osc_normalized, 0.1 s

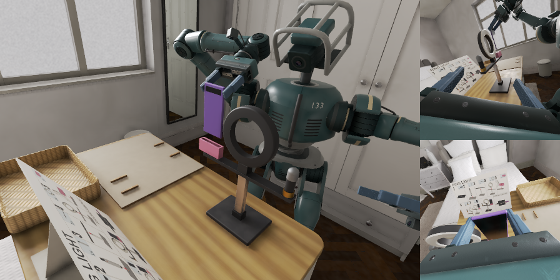R 417 -200 1167, 83 -29 -47, -34 -94 -1, 70. L 460 211 1004, 4 -100 9, -84 -8 -53, 110. Base. Camera 995 42 1334, -82 -35 -45, -42 91 4

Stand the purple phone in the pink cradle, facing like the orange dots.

[0.001, -0.006, -0.013, 0.000, 0.000, 0.000, -0.06, 0.000, 0.000, 0.000, 0.000, 0.000, 0.000, -1.00, 0.000, 0.000, 0.000]
